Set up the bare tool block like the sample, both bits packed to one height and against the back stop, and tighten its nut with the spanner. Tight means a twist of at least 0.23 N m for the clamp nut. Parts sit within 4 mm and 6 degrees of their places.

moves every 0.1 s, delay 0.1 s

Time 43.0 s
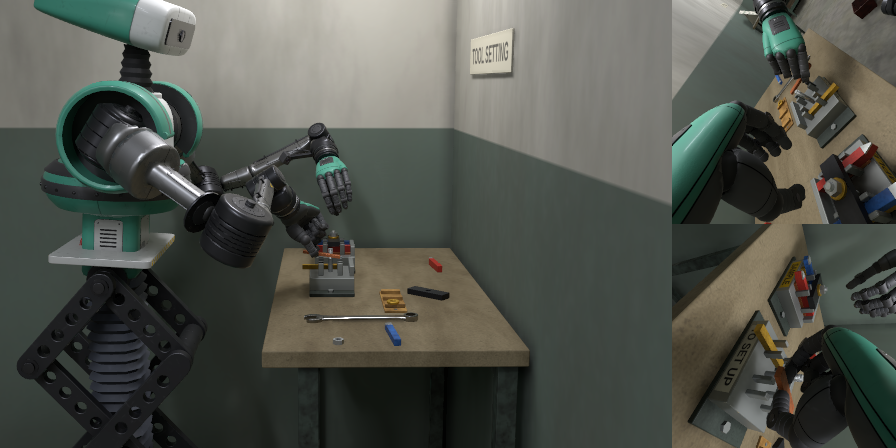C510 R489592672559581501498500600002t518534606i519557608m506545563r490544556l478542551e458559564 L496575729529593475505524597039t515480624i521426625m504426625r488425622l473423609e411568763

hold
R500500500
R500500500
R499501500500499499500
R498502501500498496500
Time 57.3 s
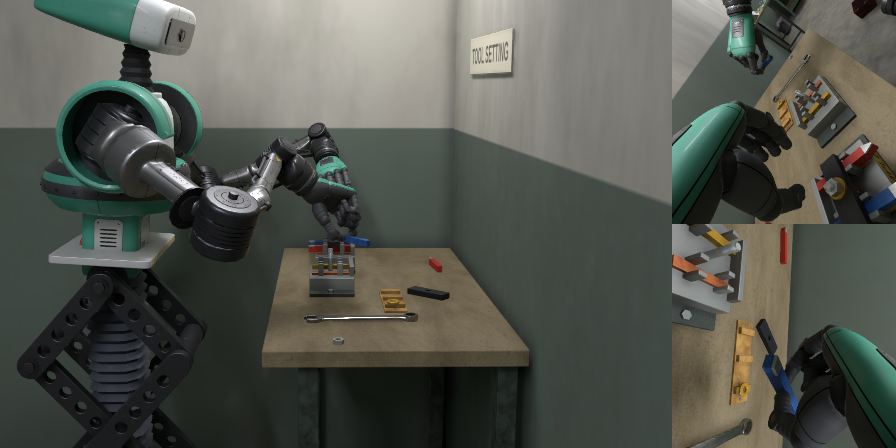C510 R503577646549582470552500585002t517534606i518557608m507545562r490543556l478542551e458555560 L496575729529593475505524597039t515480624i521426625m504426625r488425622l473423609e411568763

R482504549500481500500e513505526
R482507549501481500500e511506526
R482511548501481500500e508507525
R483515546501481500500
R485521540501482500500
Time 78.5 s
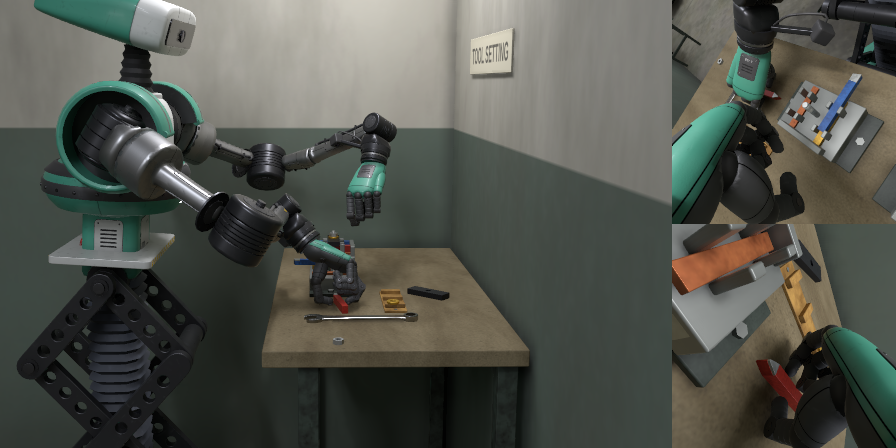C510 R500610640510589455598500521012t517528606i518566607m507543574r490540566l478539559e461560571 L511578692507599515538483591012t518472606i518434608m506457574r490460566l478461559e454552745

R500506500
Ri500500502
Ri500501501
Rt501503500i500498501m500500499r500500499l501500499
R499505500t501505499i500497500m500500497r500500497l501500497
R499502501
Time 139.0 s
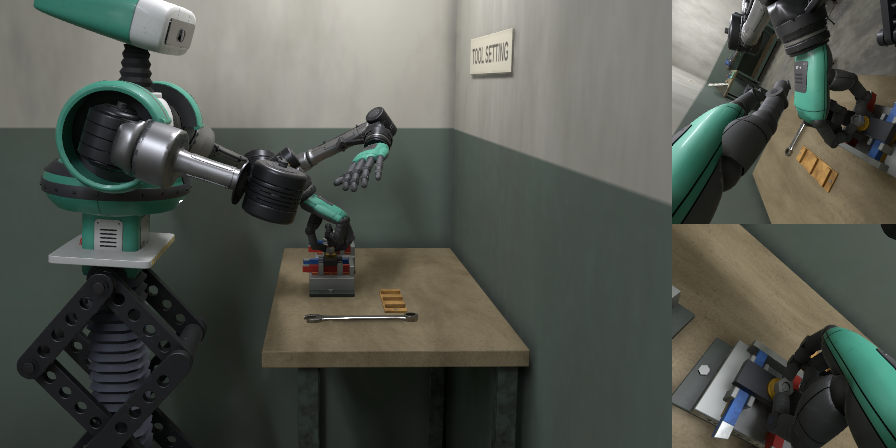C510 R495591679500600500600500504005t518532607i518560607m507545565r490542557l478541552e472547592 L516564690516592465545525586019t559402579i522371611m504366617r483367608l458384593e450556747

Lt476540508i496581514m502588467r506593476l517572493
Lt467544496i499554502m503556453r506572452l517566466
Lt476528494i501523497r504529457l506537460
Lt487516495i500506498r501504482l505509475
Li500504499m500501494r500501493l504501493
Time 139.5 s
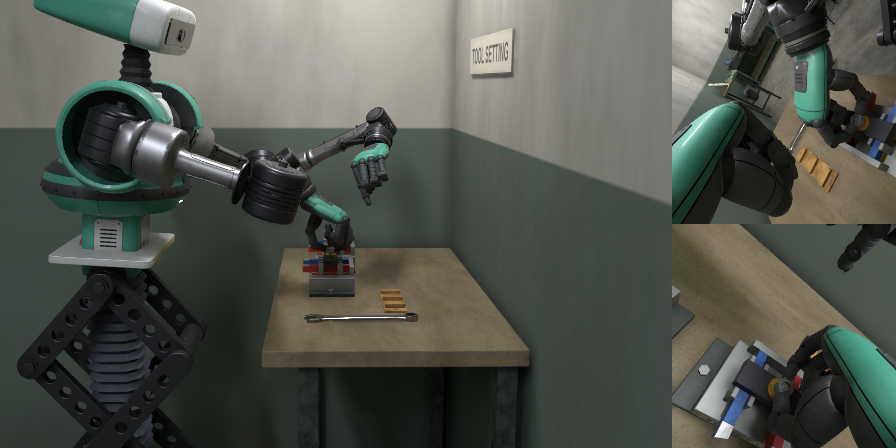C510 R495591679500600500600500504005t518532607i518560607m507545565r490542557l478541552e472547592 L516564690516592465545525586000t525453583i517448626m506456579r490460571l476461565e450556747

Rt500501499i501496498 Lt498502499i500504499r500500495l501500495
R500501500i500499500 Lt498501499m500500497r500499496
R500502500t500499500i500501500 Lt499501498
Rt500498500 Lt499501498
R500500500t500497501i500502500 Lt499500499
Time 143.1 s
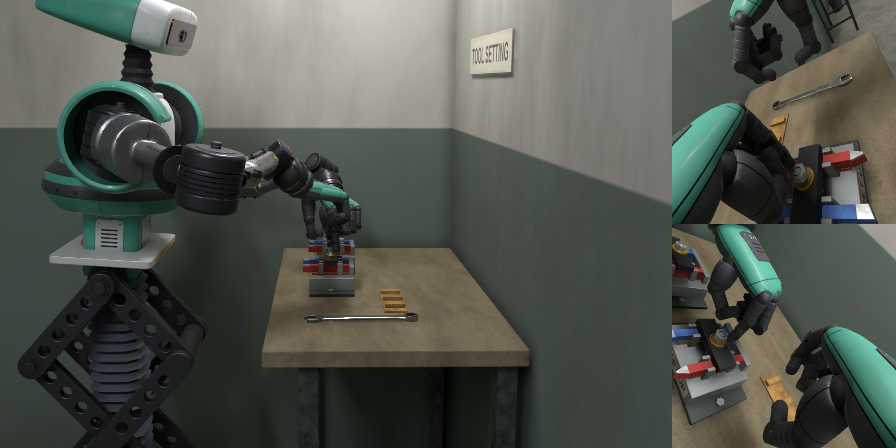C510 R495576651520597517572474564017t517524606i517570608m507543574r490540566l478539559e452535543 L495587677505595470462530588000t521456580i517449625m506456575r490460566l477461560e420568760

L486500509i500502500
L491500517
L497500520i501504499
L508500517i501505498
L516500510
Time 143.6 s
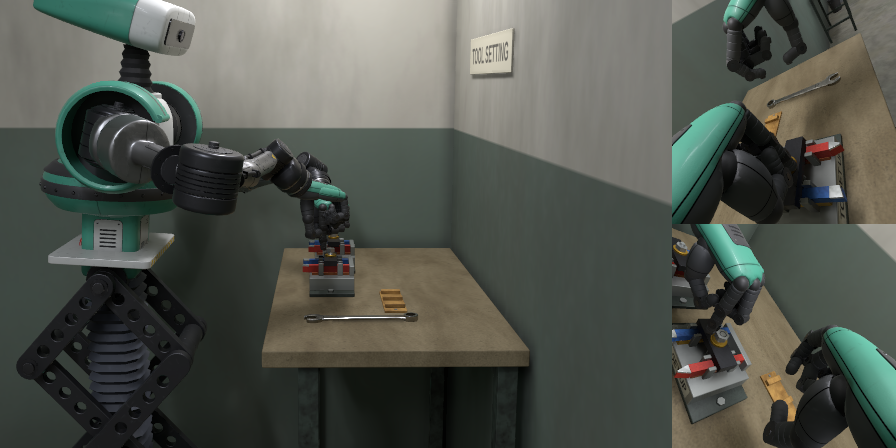C510 R494576652520597517572474564017t517524606i517570608m507543574r490540566l478539559e452535543 L492587684505595470462530588000t521456580i517453624m506456575r490460566l477461560e414565765

L518500497i500499500
L515500486
L507499482
L497499483i499496502
L489500487i499496502
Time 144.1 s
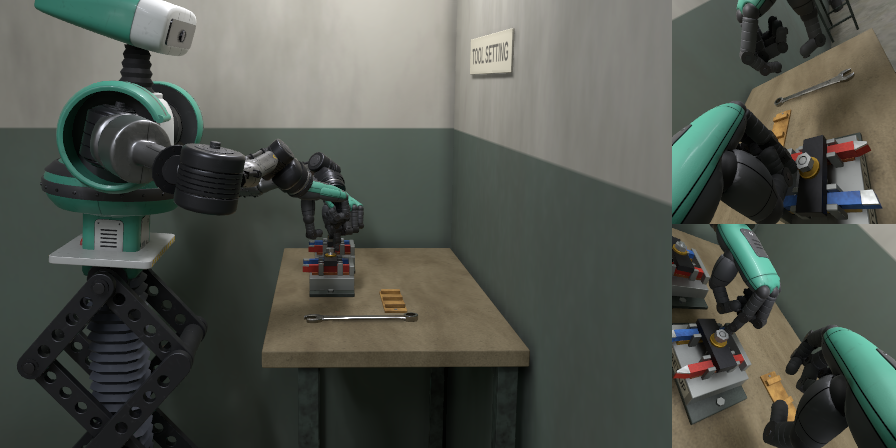C510 R495576652520597517572474564017t517524606i517570608m507543574r490540566l478539559e452535543 L498587679505595470462530588000t521456580i517453624m506456575r490460566l477461560e421568760

L483500491i499497501
L484500500
L487499509i500503499
L491500517
L497501521i500503499
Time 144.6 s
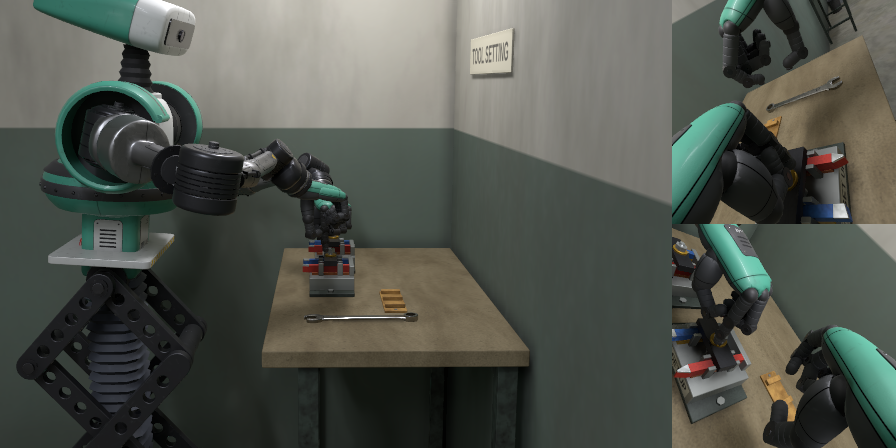C510 R494576651520597517572474564017t517524606i517570608m507543574r490540566l478539559e452535543 L491587680505595470463530588000t521456580i517452625m506456575r490460566l477461560e415566764

L508500517i500501500
L516500509
L518500497i500499500
L515500486
L507499482
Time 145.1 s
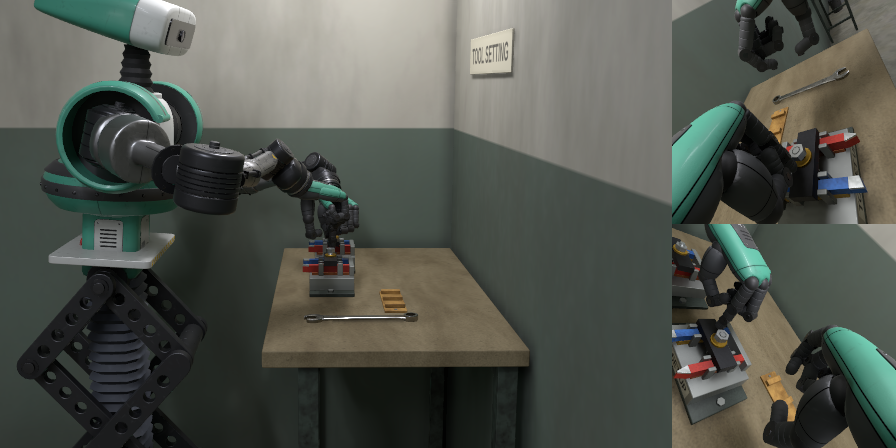C510 R495576651520597517572474564017t517524606i517570608m507543574r490540566l478539559e452535543 L498588682505595470463530588000t521456580i518455623m506456575r490460566l477461560e419567761

L498499483i500500501
L490499488i500499501
L483500492i500501500
L483500500i500501500
L485500509i500503499
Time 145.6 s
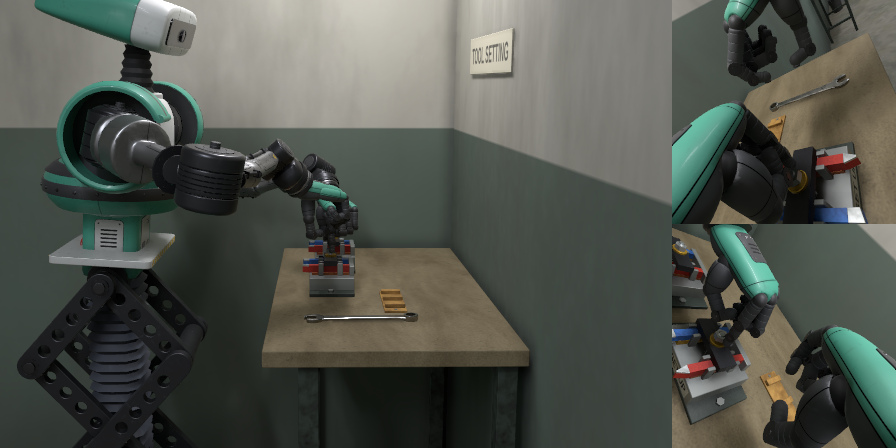C510 R495576651520597517572474564017t517524606i517570608m507543574r490540566l478539559e452535543 L494587677505595470462530588000t521456580i517449625m506456575r490460566l477461560e419568761

L490500516e486488514
L496500521i501504499
L507500518i501504499
L516501511i500501500
L519500497i500499500
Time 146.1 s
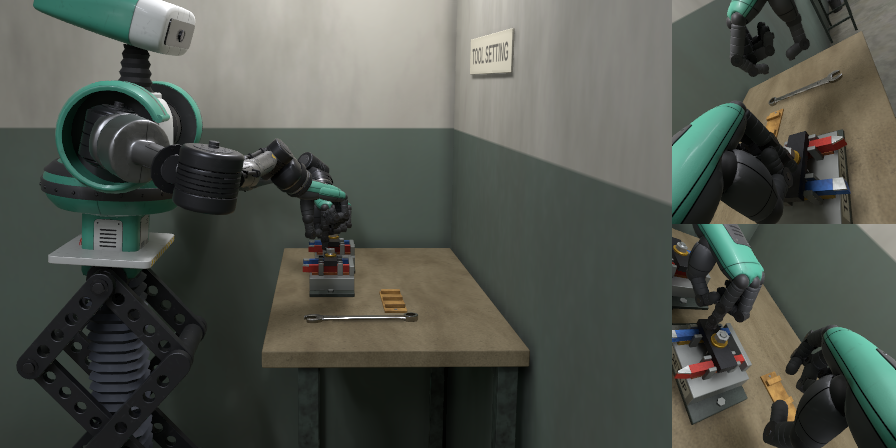C510 R494576652520597517572474564017t517524606i517570608m507543574r490540566l478539559e452535543 L494588685505595470463530588000t521456580i518453624m506456575r490460566l477461560e416565765

L515499486
L506499482
L497499484i499498501
L489500487i499495502
L483500491i499497501
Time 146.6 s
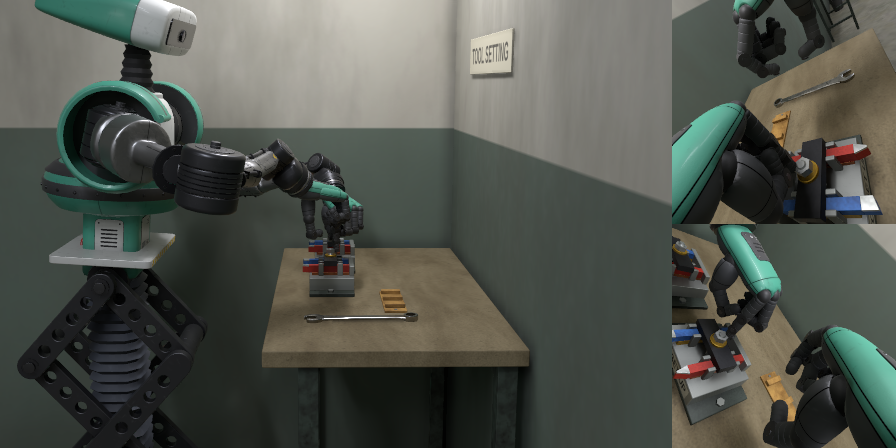C510 R495576652520597517572474564017t517524606i517570608m507543574r490540566l478539559e452535543 L497588678505595470463530588000t521456580i517451625m506456575r490460566l477461560e421568760

L483500500
L485499509
L491500516
L497501520i501504499
L508501518i501505499
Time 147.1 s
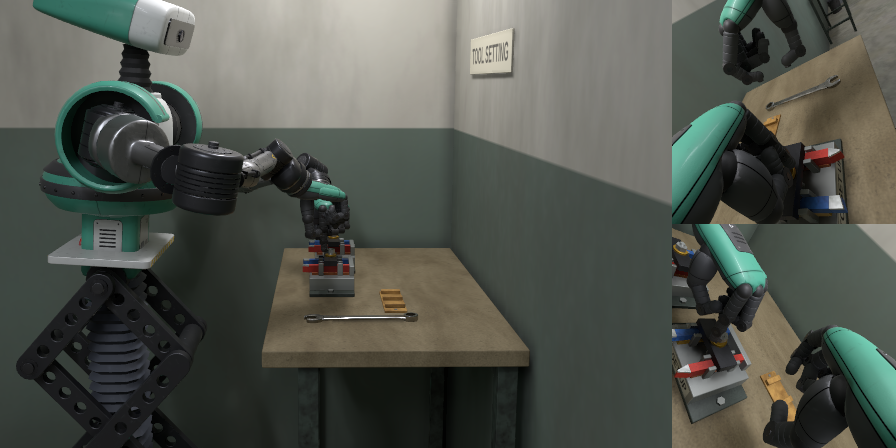C510 R494576651520597517572474564017t517524606i517570608m507543574r490540566l478539559e452535543 L491588682505595470463530588000t521456580i517451625m506456575r490460566l477461560e414565765

L517500511i500503499
L518499497i500501500
L515500486i500499500
L507500482
L498499483i500498501
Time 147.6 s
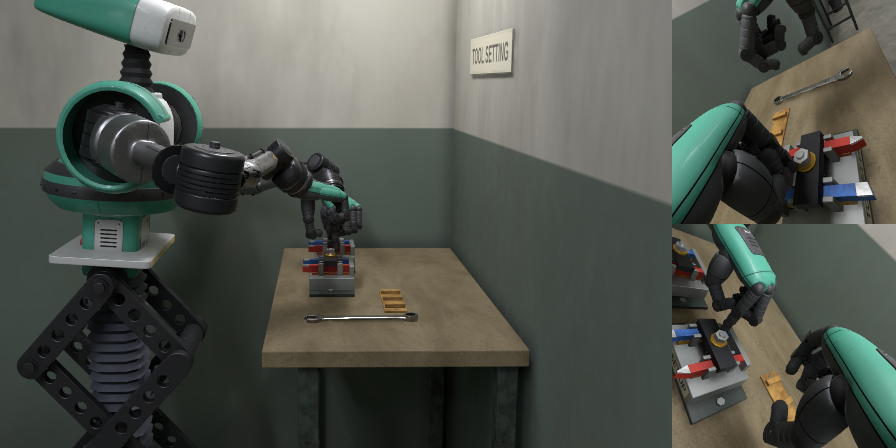C510 R495576652520597517572474564017t517524606i517570608m507543574r490540566l478539559e452535543 L498588681504595470462530588000t521456580i518456623m506456575r490460566l477461560e421567761

L489499487i500498501
L483499492i499497501
L482500501
L485500509
L490500516i500504499
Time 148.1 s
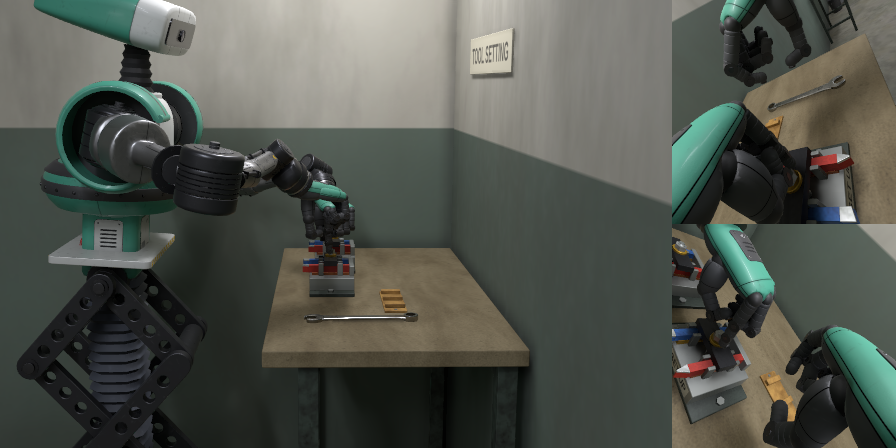C510 R494576651520597517572474564017t517524606i517570608m507543574r490540566l478539559e452535543 L492588678505595470463530588000t521456580i516448626m506456575r490460566l477461560e417566763

L497500521
L507500518
L515500512i500502499
L512500505i500501500
hold
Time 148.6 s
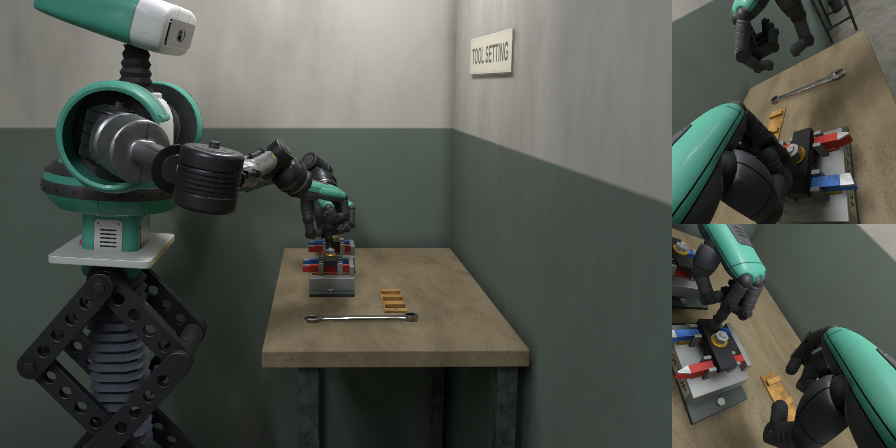C510 R495576652520597517572474564017t517524606i517570608m507543574r490540566l478539559e452535543 L495588685505595470462530588000t521456580i517453624m506456575r490460566l477461560e416565764

Li500499500
hold
L500500499i500499500
L506501493
L511501485
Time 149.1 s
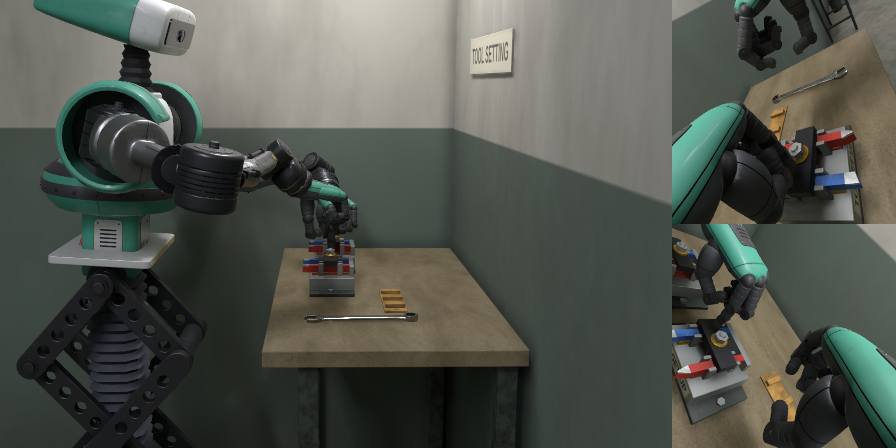C510 R494576652520597517572474564017t517524606i517570608m507543574r490540566l478539559e452535543 L496588684505595470463530588000t521456580i517452624m506456575r490460566l477461560e417566763

L507500482
L498499483i499495502
L489499486i499495502
L483499491i499496502
L484500501i500499500
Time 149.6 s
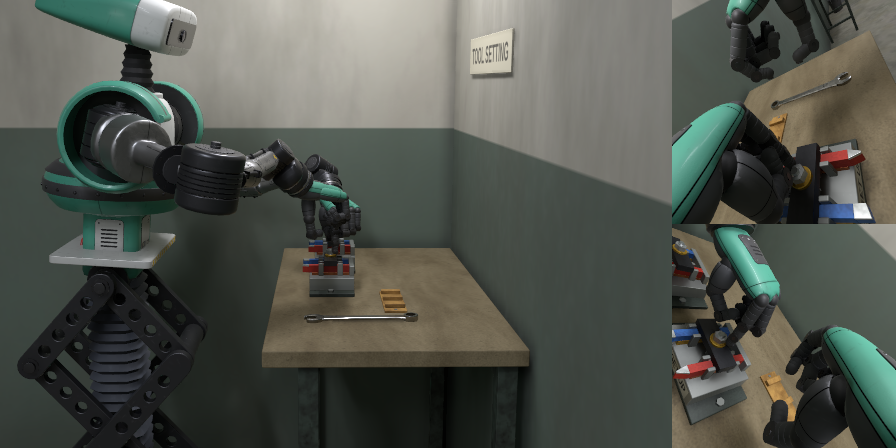C510 R495576651520597517572474564017t517524606i517570608m507543574r490540566l478539559e452535543 L495588677504595470463530588000t521456580i517449626m506456575r490460566l477461560e420568761

L487499509i500501500
L492500516i501504499
L498500520i501504499
L508500517
L516500510
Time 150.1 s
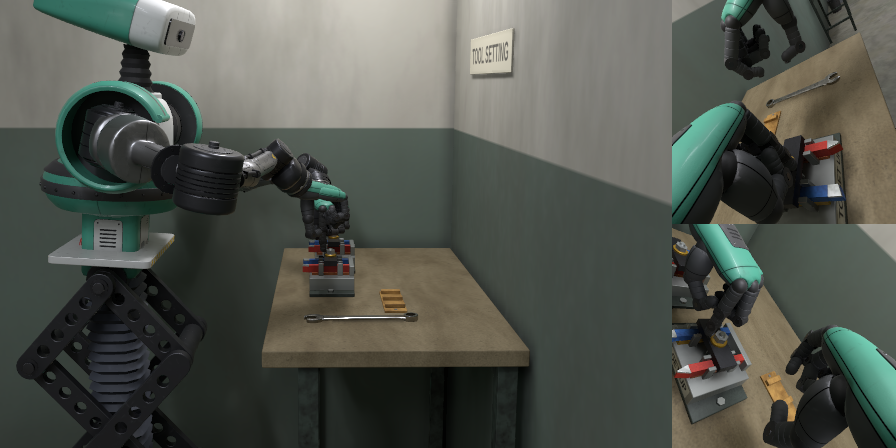C510 R494576652520597517572474564017t517524606i517570608m507543574r490540566l478539559e452535543 L492588684505595470462530588000t521456580i518452624m506456575r490460566l477461560e414564765

L518500497
L515500486i499499500
L507499482
L498499483i499498501
L489499486i500498501
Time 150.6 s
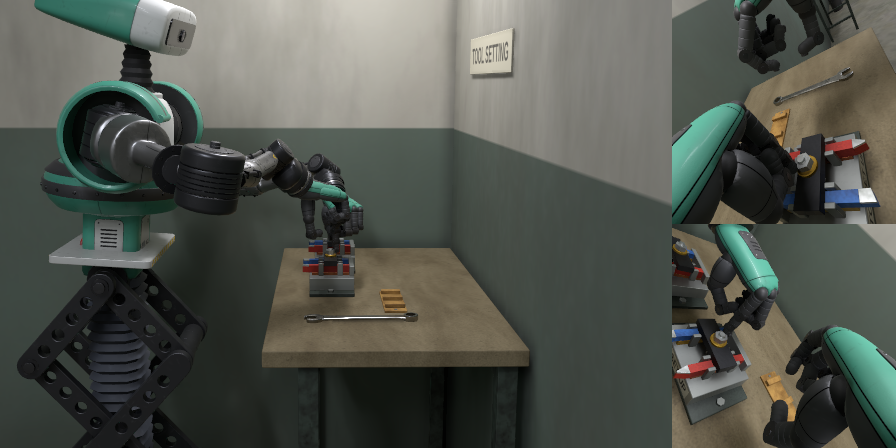C510 R495576652520597517572474564017t517524606i517570608m507543574r490540566l478539559e452535543 L498588679505595470462530588000t521456580i517454624m506456575r490460566l477461560e421568760

L483499491i500498501
L483500501i500501500
L485500509
L491500516i500503499
L497500520
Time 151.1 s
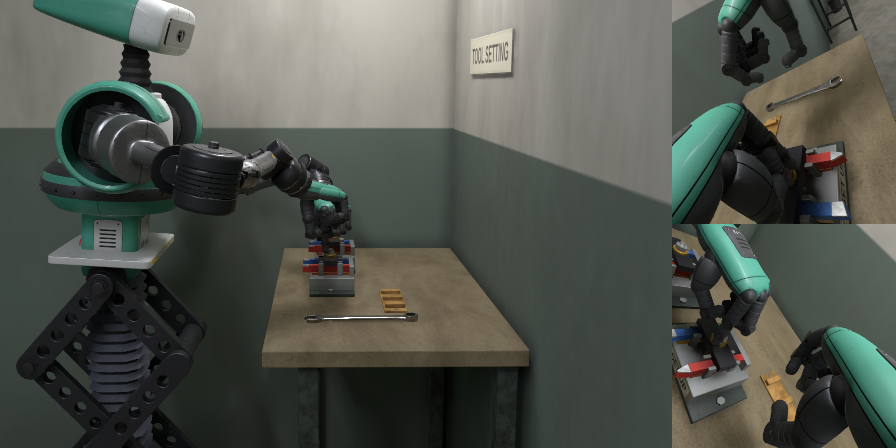C510 R494575651520597517572474564017t517524606i517570608m507543574r490540566l478539559e452535543 L491588680505595470463530588000t521456580i517451625m506456575r490460566l477461560e415565764

L508500518
L515500511
L512500504
hold
hold
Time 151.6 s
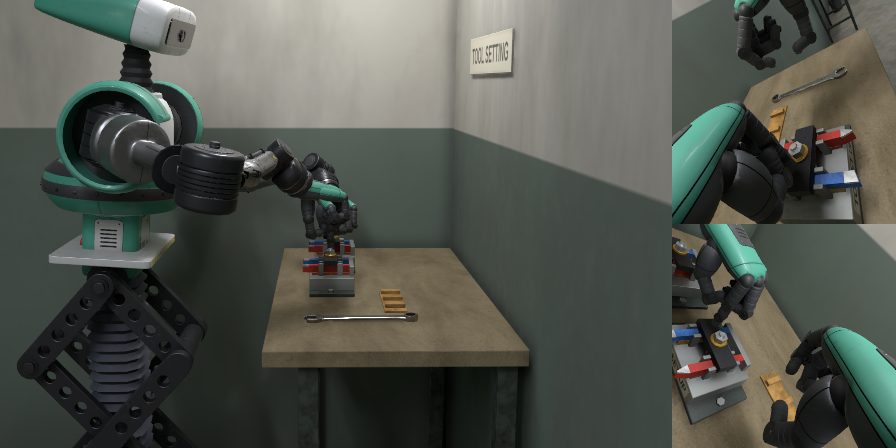C510 R495576651520597517572474564017t517524606i517570608m507543574r490540566l478539559e452535543 L495588685505595470463530588000t521456580i517453624m506456575r490460566l477461560e416565764

hold
L506500493
L511500485
L507499481
L499499483
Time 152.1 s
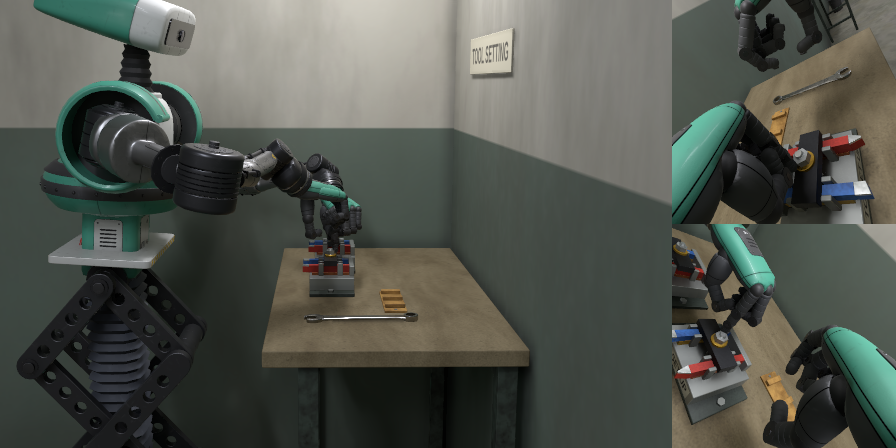C510 R495576652520597517572474564017t517524606i517570608m507543574r490540566l478539559e452535543 L498588681505595470462529588000t521456580i518455623m506456575r490460566l477461560e420567761

L490499486
L483499491i500498501
L482500501
L485500509
L491500516
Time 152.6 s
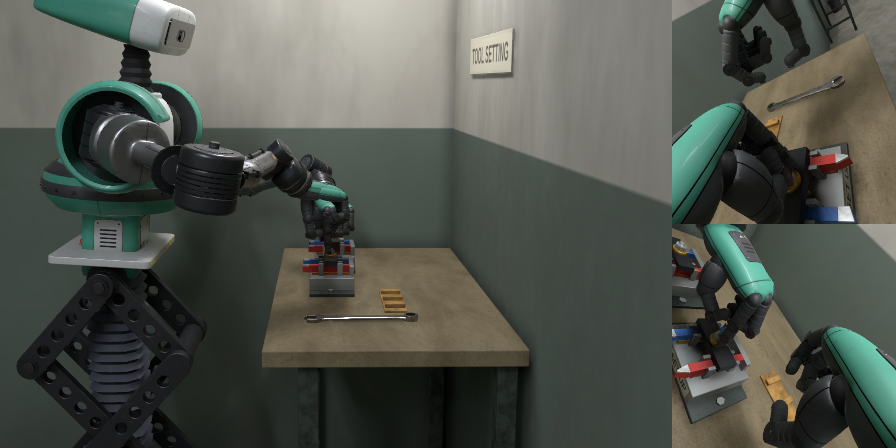C510 R494576651520597517572474564017t517524606i517570608m507543574r490540566l478539559e452535543 L492588678505595470463530588000t521456580i517450625m506456575r490460566l477461560e417566763

L498501520i500503499
L508500517
L514500511i500501500
L511499504
hold
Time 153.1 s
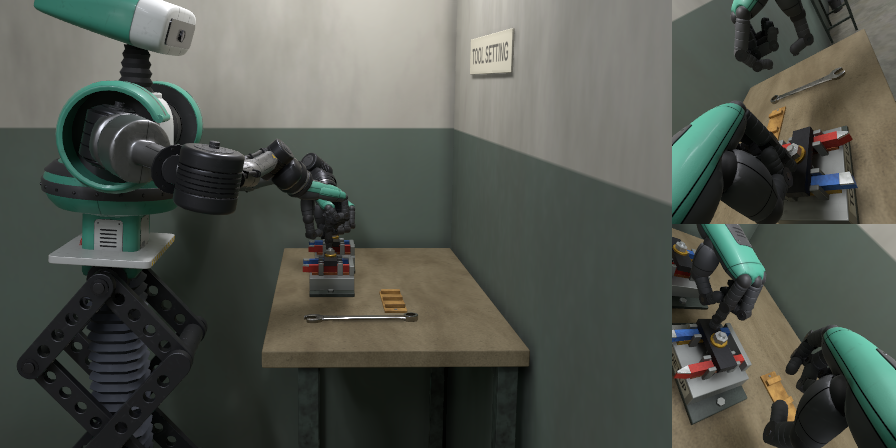C510 R495576651520597517572474564017t517524606i517570608m507543574r490540566l478539559e452535543 L495588685505595470462530588000t521456580i517453624m506456575r490460566l477461560e416565764

hold
hold
L506500493
L512500485
L508500482
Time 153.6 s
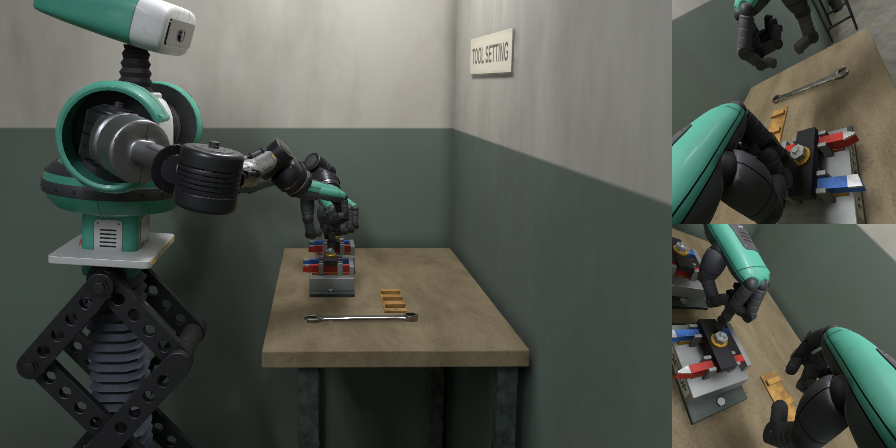C510 R494576652520597517572474564017t517524606i517570608m507543574r490540566l478539559e452535543 L497588682505595470463530588000t521456580i518454624m506456575r490460566l477461560e419567762

L499500483
L491500487
L487499492i499497501
L490500497
hold
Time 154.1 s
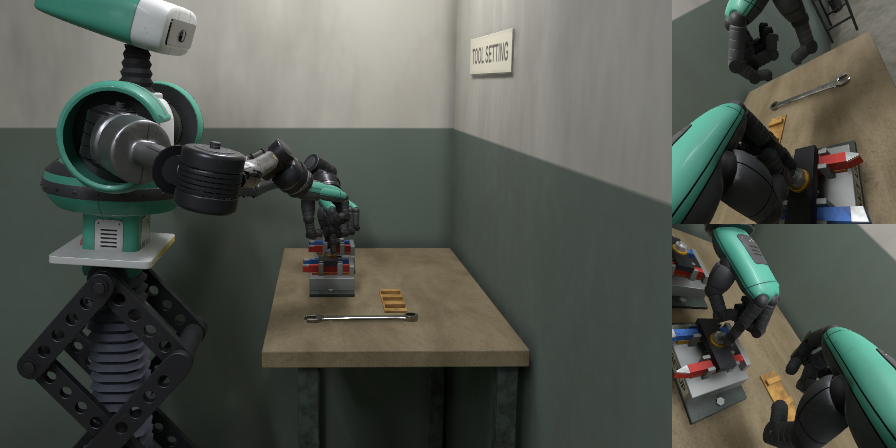C510 R494576651520597517572474564017t517524606i517570608m507543574r490540566l478539559e452535543 L495588677505595470463530588000t521456580i517450625m506456575r490460566l477461560e420568761

L499500501i500502499
Li500503499
hold
L498499500i501506498
L496499500i500503499
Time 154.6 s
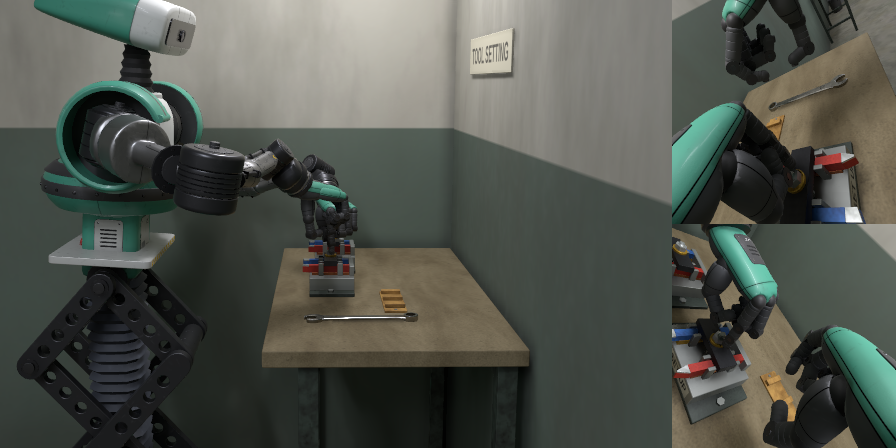C510 R495576651520597517572474564017t517524606i517570608m507543574r490540566l478539559e452535543 L495588677505595470463530588000t521456580i517449625m506456575r490460566l477461560e420568761

Li501503499
Li501504499
hold
L500500500
L499500500i500504499
L496500503i500504499
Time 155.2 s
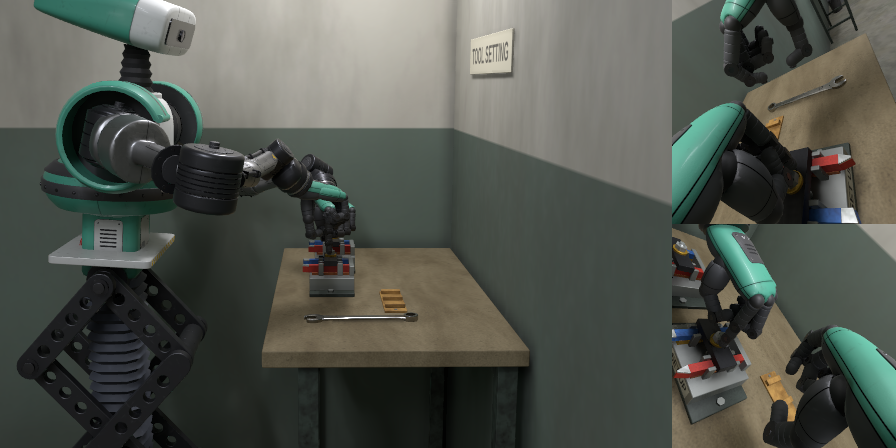C510 R494576651520597517572474564017t517524606i517570608m507543574r490540566l478539559e452535543 L494588677505595470462530588000t521456580i517451625m506456575r490460566l477461560e419567761

L494500506
hold
L499501503
Li501505498
hold
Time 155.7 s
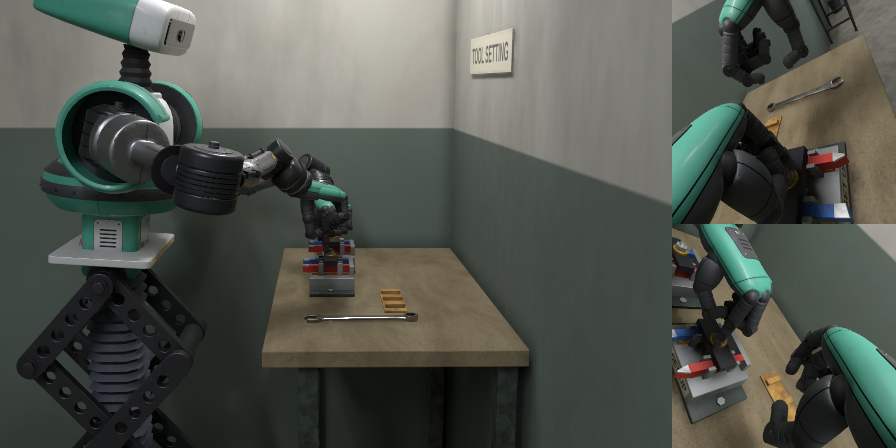C510 R494576651520597517572474564017t517524606i517570608m507543574r490540566l478539559e452535543 L492588678505595469463530588000t521456580i517451625m506456575r490460566l477461560e417567763

L500501502i501506498
L498501503i500504499
L497500506
L497500513i501505498
L499500518
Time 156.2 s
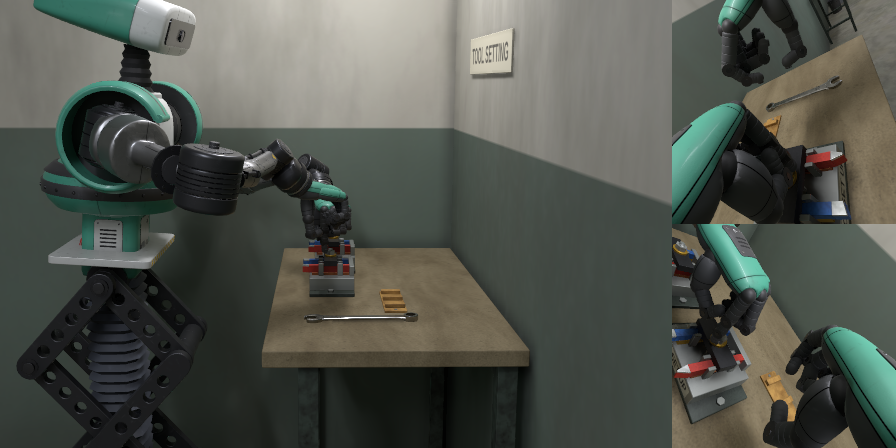C510 R494576651520597517572474564017t517524606i517570608m507543574r490540566l478539559e452535543 L491588679505595469463530588000t521456580i517453624m506456575r490460566l477461560e415565764

L508500518i500503499
L514501512i499497501
L512500505
Li500498501
hold
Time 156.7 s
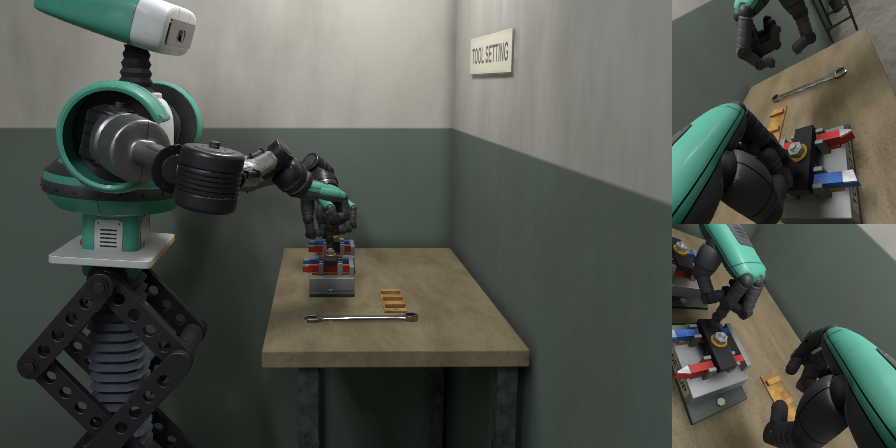C510 R495576652520597517572474564017t517524606i517570608m507543574r490540566l478539559e452535543 L495588686505595470463530588000t521456580i517454624m506456575r490460566l477461560e416565764

Li500498501
L500500499
L506500492
L511500485
L508500484
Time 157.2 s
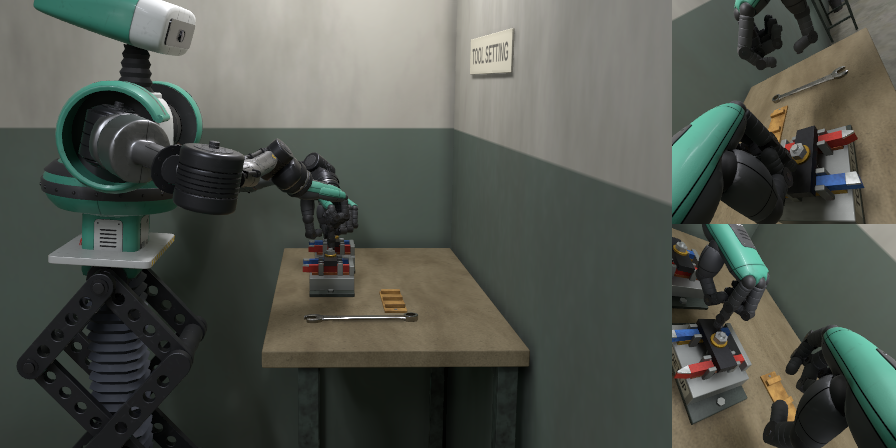C510 R494576652520597517572474564017t517524606i517570608m507543574r490540566l478539559e452535543 L497588683505595470463530588000t521456580i518453624m506456575r490460566l477461560e419567762

L501500488
L497500494
L497499497
Li499497501
hold
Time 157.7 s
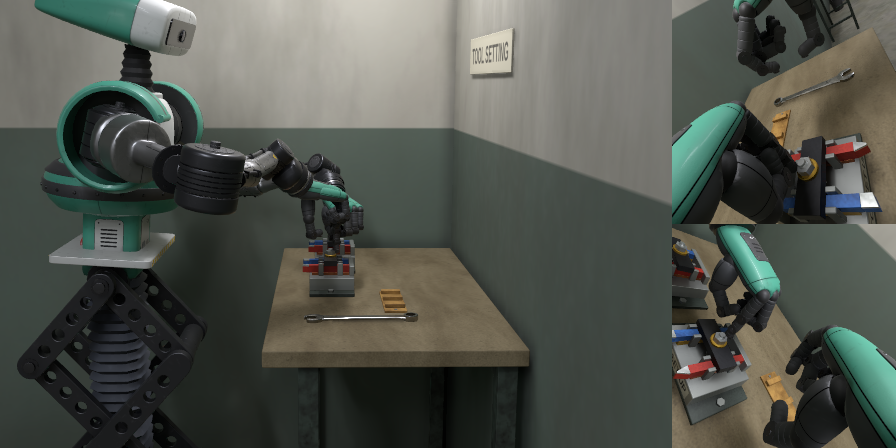C510 R495576652520597517572474564017t517524606i517570608m507543574r490540566l478539559e452535543 L498588680505595470462530588000t521456580i518454624m506456575r490460566l477461560e421567761

Li499496501
L497501497e500497502
L497501496
L496500497
L496500497i499498501
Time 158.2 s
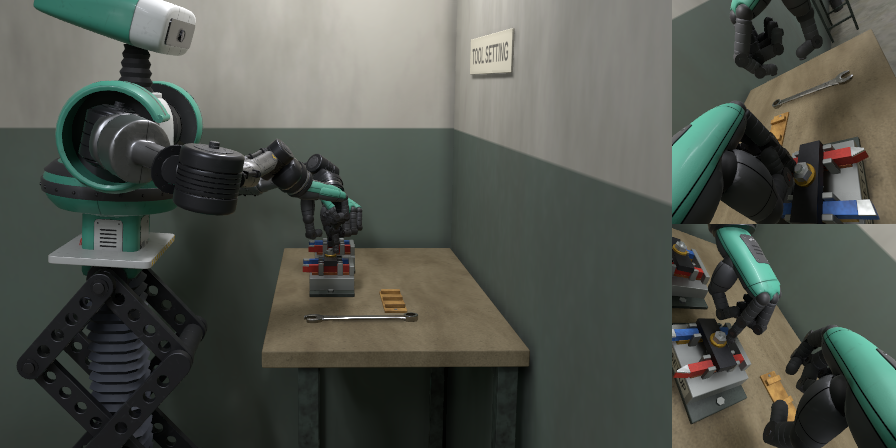C510 R495576651520597517572474564017t517524606i517570608m507543574r490540566l478539559e452535543 L497588678505595470462530588000t521456580i517451625m506456575r490460566l477461560e421567761

L497500499
Li499500500
Li500501500
Li500501500
L499500500i500503499
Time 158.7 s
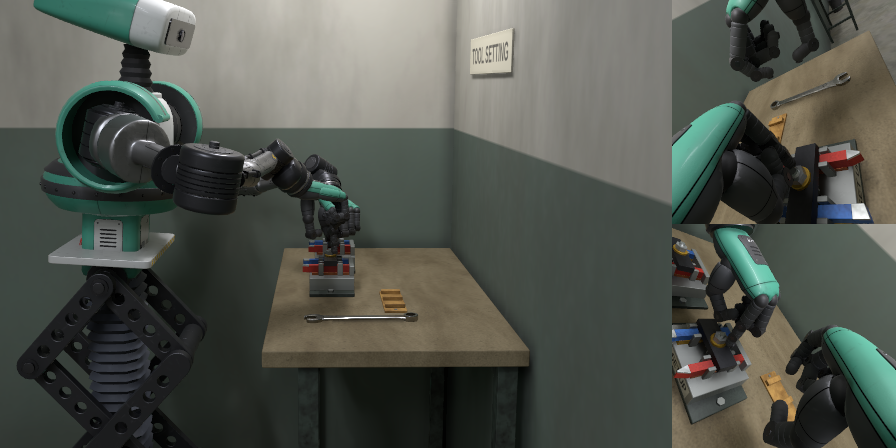C510 R494576651520597517572474564017t517524606i517570608m507543574r490540566l478539559e452535543 L497588678505595470463530588000t521456580i517449626m506456575r490460566l477461560e421567761

L496499499i500504499
L493499498i500503499
L494499498i500504499
L497500500i500504499
Li500503499
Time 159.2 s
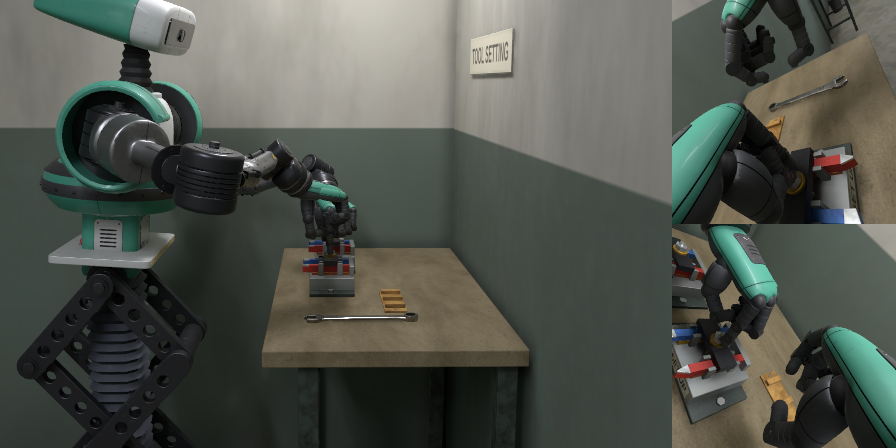C510 R494576651520597517572474564017t517524606i517570608m507543574r490540566l478539559e452535543 L494588677505595470462530588000t521456580i517451625m506456575r490460566l477461560e420567762

hold
Li500503499
L497500502i500504499
L494500504
L495500504
Li501506498
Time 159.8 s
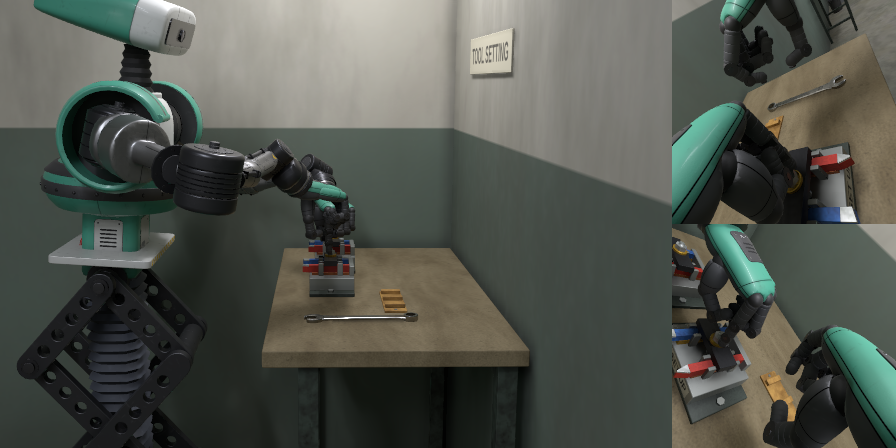C510 R495576651520597517572474564017t517524606i517570608m507543574r490540566l478539559e452535543 L493588677505595470462530588000t521456580i517449625m506456575r490460566l477461560e418566763

hold
hold
L499501495i501508497
L499500491
L500494493
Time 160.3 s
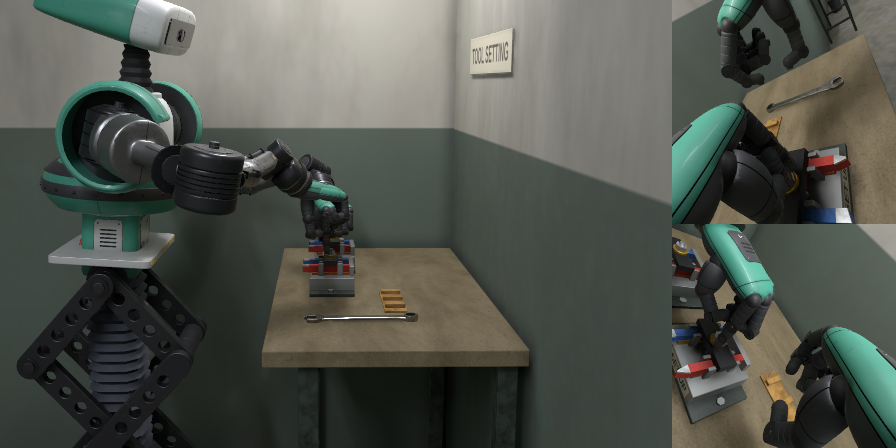C510 R494576651520597517572474564017t517524606i517570608m507543574r490540566l478539559e452535543 L493588676505595470462530588000t521456580i518456623m506456575r490460566l477461560e419567762

L501489498i500498501
L503488509i499496501
L504491520i499496502
L505495525
L505498523
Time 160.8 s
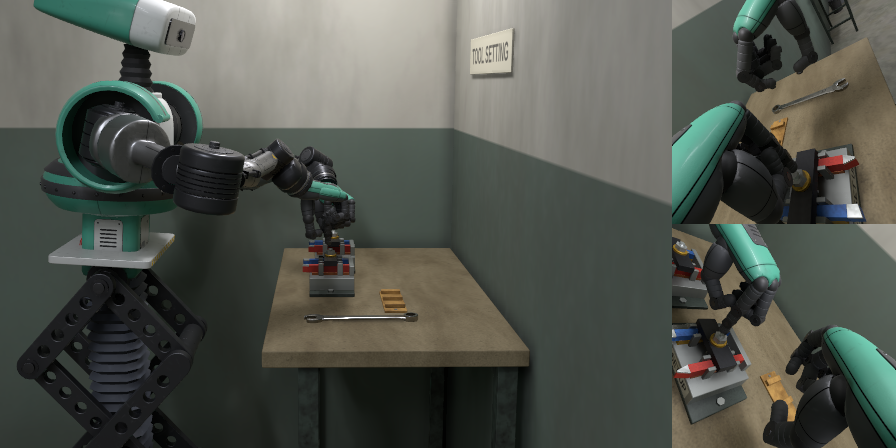C510 R494576651520597517572474564017t517524606i517570608m507543574r490540566l478539559e452535543 L494583682505595470462530588000t521456580i517453624m506456575r490460566l477461560e418564764

L503499514
L502500505
hold
hold
hold
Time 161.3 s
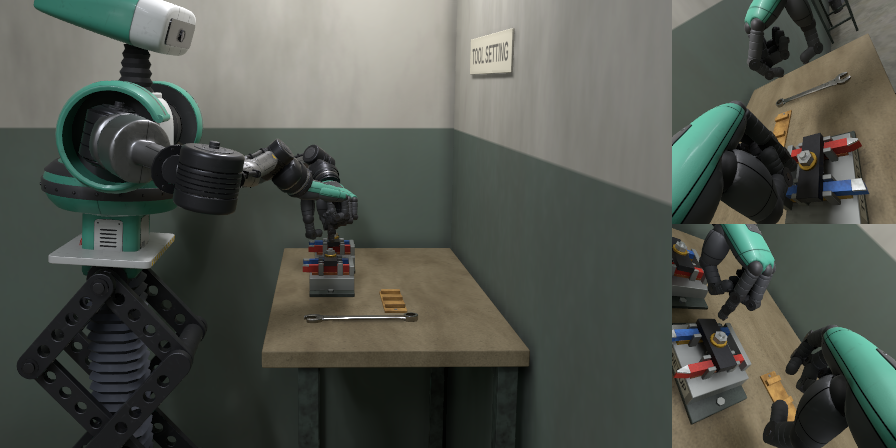C510 R494576651520597517572474564017t517524606i517570608m507543574r490540566l478539559e452535543 L495583685505595470463530588000t521456580i517452624m506456575r490460566l477461560e417563765

hold
Lt500500502i500497501
Lt499502518i498483504
Lt496519538i497462504
Lt495542540i498453499l501500500
Lt495552524i500460495
Lt498538507
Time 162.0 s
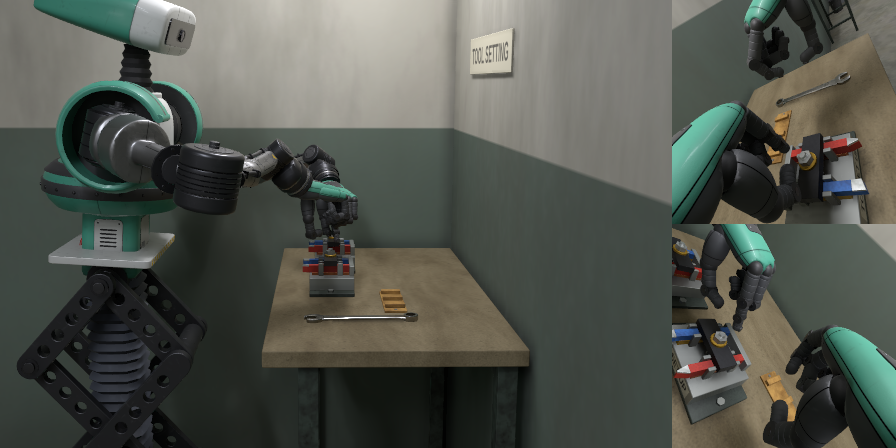C510 R494576651520597517572474564017t517524606i517570608m507543574r490540566l478539559e452535543 L495583685505595470463530588033t517482623i515412628m506456575r490460566l478461560e417563765

Lt499519499
Lt500507498
hold
hold
hold
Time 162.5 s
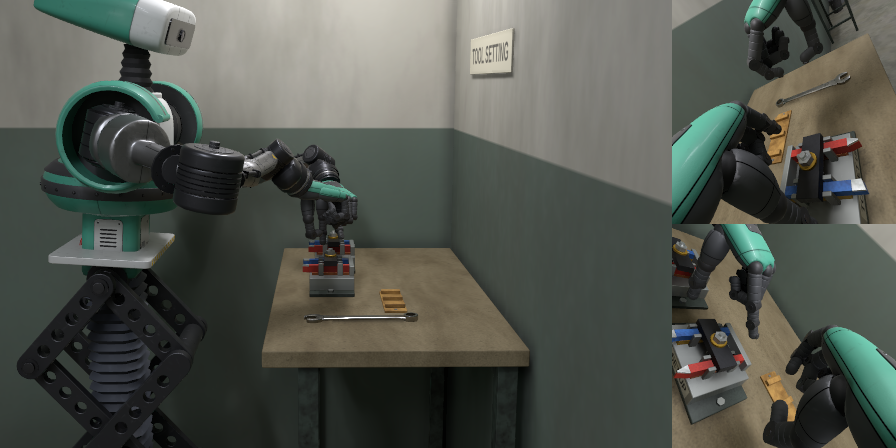C510 R494576651520597517572474564017t517524606i517570608m507543574r490540566l478539559e452535543 L495583685505595470463530588069t515512623i515399625m506456575r490460566l478462560e417563765

hold
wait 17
R500498499500499500500 L500498499t500498501i500499500
R503489496497495499500 L500491494501502500500t500488501i500505500
R507478491493491498500 L502484485502503500500t500484501i500511500
R510470486491488496500 L505483471503505500500t500486498i500511497
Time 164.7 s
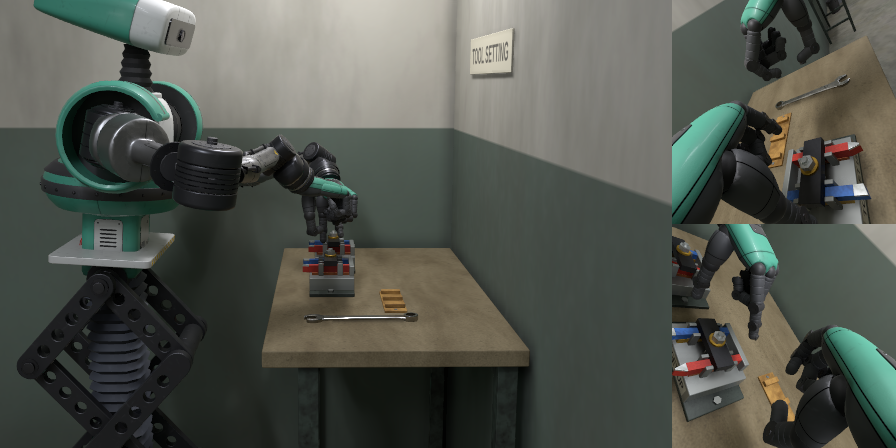C510 R496571650520597514567476570017t517524606i517570608m507543574r490540566l478539559e452532542 L496580683504596471465529589056t516502624i515405626m506456575r490460566l478462560e421563764

R511467483490486495500 L506486458504506500500t500490493i500511491
R512465482490485495500 L507490450505506500500t500489486i500512483
R513464482490485494500 L507494448505506500500t500490485i501511485
R512464481490485493500 L507498448504507499500t500490489i501510491
R512463481490485493500 L507502448504507499500t500492496i500501500
